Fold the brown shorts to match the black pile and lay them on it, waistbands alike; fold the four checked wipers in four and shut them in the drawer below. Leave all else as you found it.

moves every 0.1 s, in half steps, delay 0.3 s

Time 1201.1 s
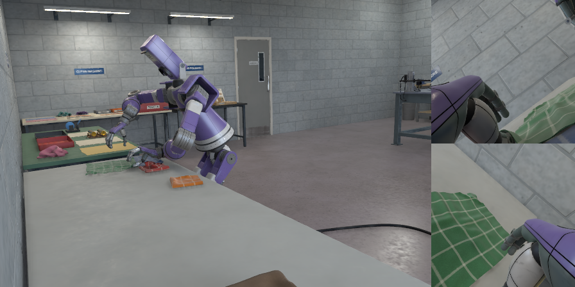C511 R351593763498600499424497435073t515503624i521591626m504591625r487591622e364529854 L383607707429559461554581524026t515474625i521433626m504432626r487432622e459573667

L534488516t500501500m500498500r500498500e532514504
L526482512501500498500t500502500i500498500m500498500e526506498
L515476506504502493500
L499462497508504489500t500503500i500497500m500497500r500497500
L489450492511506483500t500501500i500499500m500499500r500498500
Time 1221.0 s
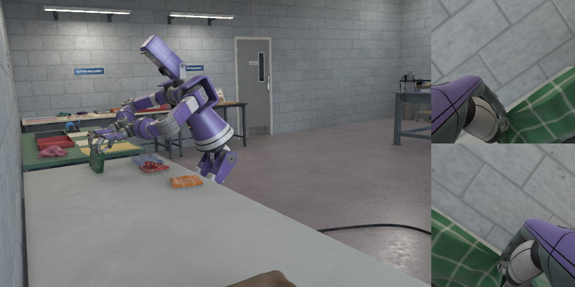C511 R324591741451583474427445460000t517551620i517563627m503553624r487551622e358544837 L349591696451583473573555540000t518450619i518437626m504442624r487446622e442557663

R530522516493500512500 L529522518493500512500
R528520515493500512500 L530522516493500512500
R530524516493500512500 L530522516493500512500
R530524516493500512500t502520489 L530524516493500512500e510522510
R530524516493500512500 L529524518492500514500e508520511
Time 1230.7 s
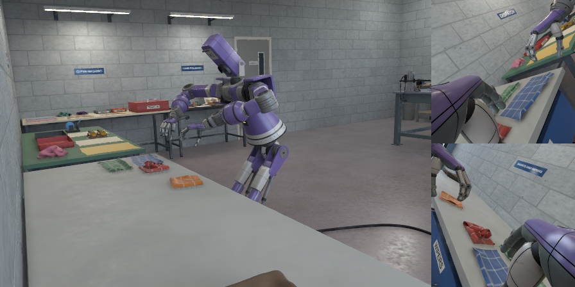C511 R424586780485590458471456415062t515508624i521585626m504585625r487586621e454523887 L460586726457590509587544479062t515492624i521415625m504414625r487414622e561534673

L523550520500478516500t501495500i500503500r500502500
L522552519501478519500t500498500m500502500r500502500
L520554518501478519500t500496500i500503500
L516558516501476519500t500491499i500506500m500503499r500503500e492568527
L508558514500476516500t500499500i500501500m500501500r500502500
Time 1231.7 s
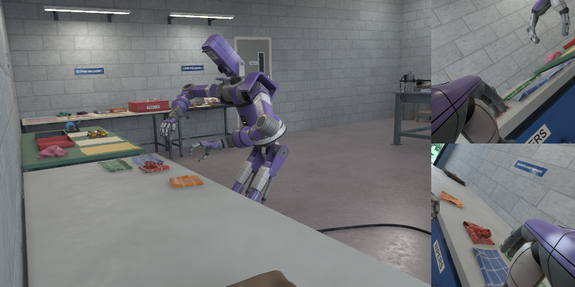C511 R424586780486590458471456415062t515508624i521585626m504585625r487586621e454523887 L468613733434574489573567512046t515483624i521423625m504420625r487420622e561569687

L495566509497478510500t500496500m500501500
L496566507495478509500t500498500m500502500r500502500
L494558503495480509500t500497500i500502500
L488552500498484508500t501492499i500505499m500503499r500501500
L478542490498488504500t500499500i500501500m499500500
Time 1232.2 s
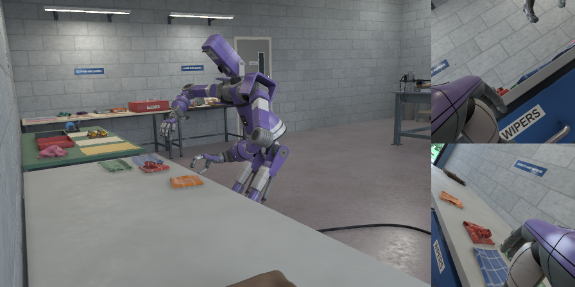C511 R424586780485590458471456415062t515508624i521585626m504585625r487586621e454523887 L467631735430566473562575524044t515482624i521423625m504422625r487422622e556584701

L468536483499492502500m500499500r500501500
L467526482499496502500t499504501m500500501e471506516
L474516486e475502509
L486508492t500501500
hold
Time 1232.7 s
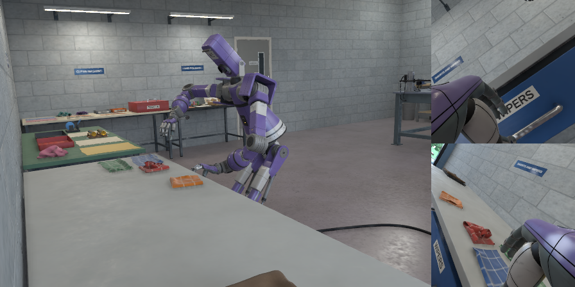C511 R424586780485590458471456415062t515508624i521585626m504585625r487586621e454523887 L461643732431562463554579529040t515480624i521425625m504424625r487424622e549591711

hold
L500500500
Lt500499500m500501500r500501500
L496504498
L493506496i500502500m500502500r500502500
L493506496t500496500
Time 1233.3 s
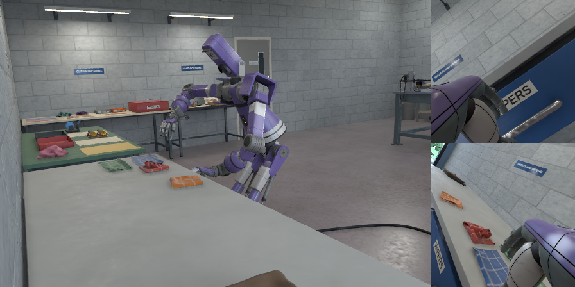C511 R424586780486590458471456415062t515508624i521585626m504585625r487586621e454523887 L459645731431562463554579529041t515481624i521425625m504425626r487424622e548591712

L493506496500498500500t500499500
L493508496
L493508496t500499500m500501500r500501500
L491508495t500495499i500503499m500502499
L491506495t500499500i500501500m500501500
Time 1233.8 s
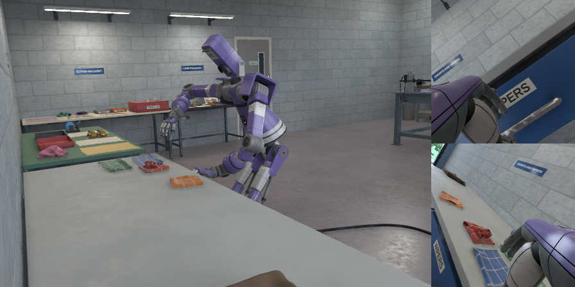C511 R424586780486590458471456415062t515508624i521585626m504585625r487586621e454523887 L457647730431562462554579530037t515479624i521427625m504427626r487426622e546591713

L493506496
L493508496t500501501i500500501m500501501r500502500
L493508496t500498500i500501500m500501500
L493506496t500499500
L493506496
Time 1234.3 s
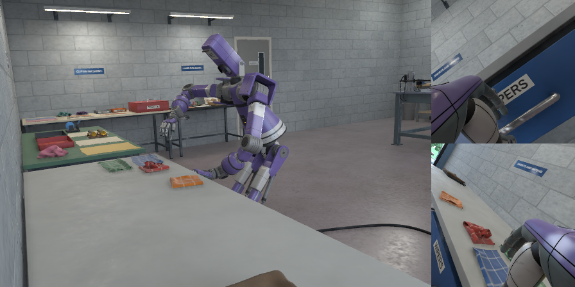C511 R424586780485590458471456415062t515508624i521585626m504585625r487586621e454523887 L455649728431562462554579530034t515478624i521428625m504428626r487428622e545592715

L491508495i500501500m500501500
L491508495
L493506496
hold
hold
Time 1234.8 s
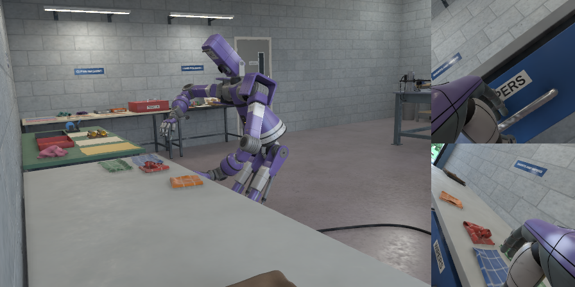C511 R424586780486590458471456415062t515508624i521585626m504585625r487586621e454523887 L452651727431562462554579530031t515476624i521430625m504430625r487429622e543592716

Lt500499500m500501500r500502500
Lt500495500i500504500m500505500r500506500
Lm500505500
Lt500495500i500504500m500505500r500506500
Lt500496500i500504500m500504500
Lt500496499i500502499m500502499
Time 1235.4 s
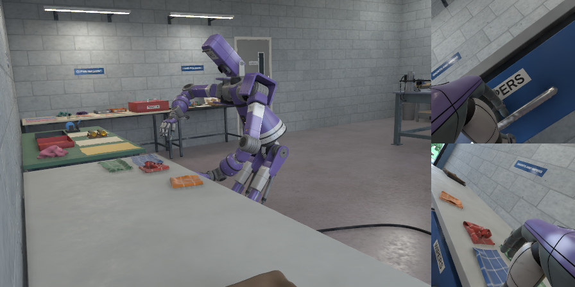C511 R424586780486590458471456415062t515508624i521585626m504585625r487586621e454523887 L452651727431562462554579530024t515473624i521433625m504434625r487434622e542592716

Lt500501500i501500500m500501500
Lt500498500i500501500m500501500
Lt501489497i500506499m500504499
Lt500501500i500499500m500501500
Lt499500500i500499500r500502500
Lt500492498i500504499m500502499r500505500
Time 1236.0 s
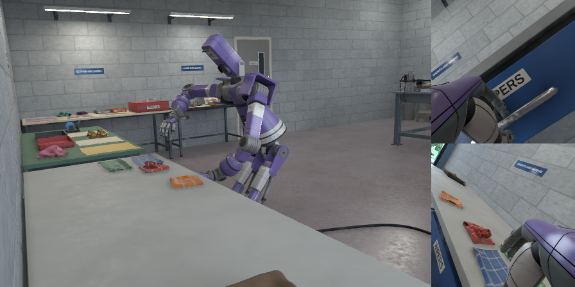C511 R424586780486590458471456415062t515508624i521585626m504585625r487586621e454523887 L452651727431562462554579530016t515468624i521437625m504438625r487437622e542592716

Lt502478492i499512496m500506497
Lt504471486i499517494m500509496
Lr501507497
Lm501507497
Lt503475488i500513495m501507498
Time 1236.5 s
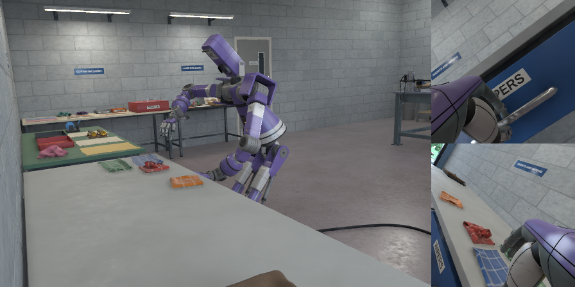C511 R424586780486590458471456415062t515508624i521585626m504585625r487586621e454523887 L452651727431562462554579530004t515461622i520442623m504442624r487441622e542592717

Li500513495m500508498
Lt503474487i500514494m500508497
Lt503473487
Li499514494
Lm500507497
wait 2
L503496504t504473486m501507496r500504498
L506496506
L511494509
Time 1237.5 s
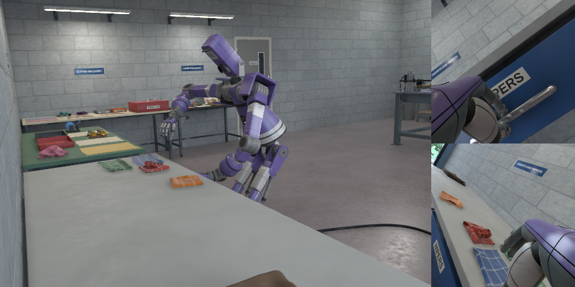C511 R424586780486590458471456415062t515508624i521585626m504585625r487586621e454523887 L452652727431562462554579530000t515459622i522444623m504445624r488442621e542592717

L515494510
L517494511
L518494512
L522494514
L524494515
L522494514
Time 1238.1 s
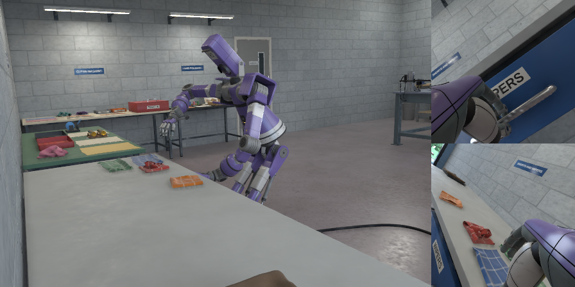C511 R424586780486590458471456415062t515508624i521585626m504585625r487586621e454523887 L453652727431562462554579530000t516459622i522443624m504444625r487441622e543592717

L518494512
L515494510
L513494509
L513494509
L513494509
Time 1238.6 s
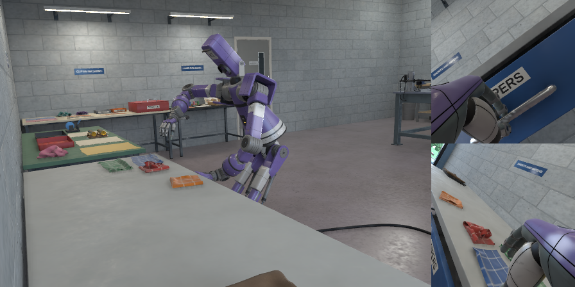C511 R424586780486590458471456415062t515508624i521585626m504585625r487586621e454523887 L457652729431562462554579530000t516459622i522444624m504445624r487442621e546593717

L513494509
L513494509
L511494509
L511494509
L513494509
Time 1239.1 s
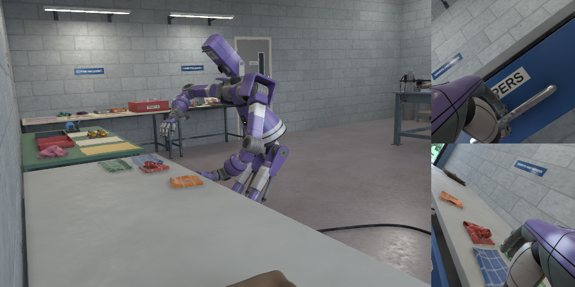C511 R424586780486590458471456415062t515508624i521585626m504585625r487586621e454523887 L460652731431562462554579530000t516458622i522444624m504445624r487442621e548593717

L513494509
L513494509
L513494509
L513494509
L513494509
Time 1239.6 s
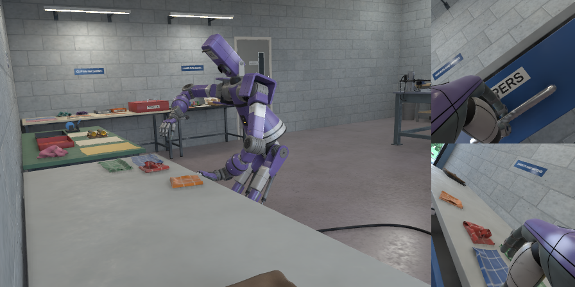C511 R424586780486590458471456415062t515508624i521585626m504585625r487586621e454523887 L462652732431562462554579530000t516459622i522444624m504445624r487442621e549594717

L513494509
L513494509
L513496509
L513496509
L513494509
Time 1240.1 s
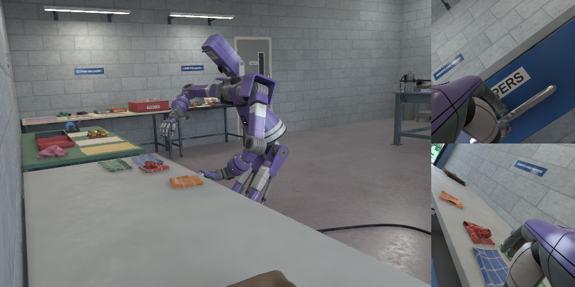C511 R424586780486590458471456415062t515508624i521585626m504585625r487586621e454523887 L465652734431562462554579530000t516459622i522444624m504445624r487442621e551594717

L513494509
L513494509
L513494509
L513496509
L513496509
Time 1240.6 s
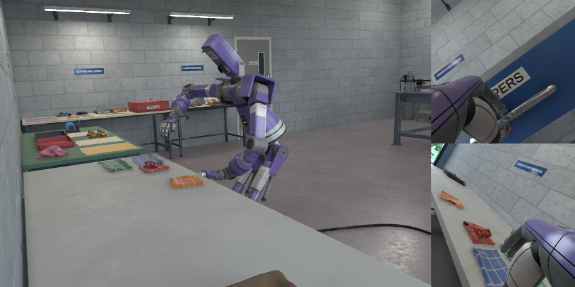C511 R424586780486590458471456415062t515508624i521585626m504585625r487586621e454523887 L468652735431562462554579530000t516458622i522444624m504445624r487442621e553594717

L513494509
L513494509
L511496509
L511496509
L513494509
